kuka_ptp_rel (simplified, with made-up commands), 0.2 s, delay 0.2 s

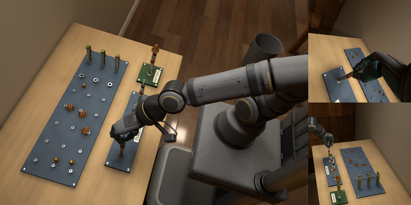R joints 51 -17 74 133 48 19 -39, 398 184 127, 0 0 -100, 91 42 0, 4, tips 13 30 104, 21 45 106, 6 47 106. Torso joints 508. Base. Camera 345 479 802, 0 -55 -84, -95 -25 16

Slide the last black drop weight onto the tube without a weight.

GRIP(7.3)
SET_thumb({thumb_x -0.1, thumb_y -2.3, thumb_z 0.0})
SET_index({index_x 0.0, index_y 3.4, index_z 0.1})
SET_middle({middle_x 0.1, middle_y 3.0, middle_z 0.1})
